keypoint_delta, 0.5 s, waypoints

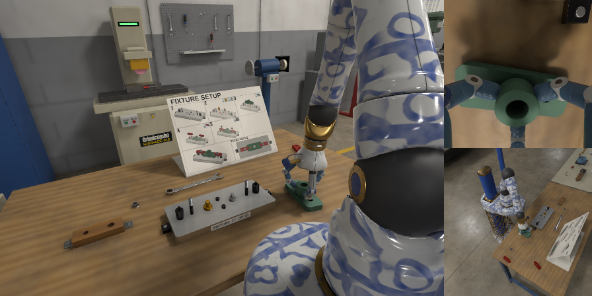R 232 425 604, -9 100 4, 7 -4 100, 37, tips 0 -29 133, 23 13 133, -21 12 132. Base. Camera 449, -2 41 91, 100 4 0

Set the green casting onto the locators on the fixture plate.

R495478498500499517500500485t500514493i480488486m519489486
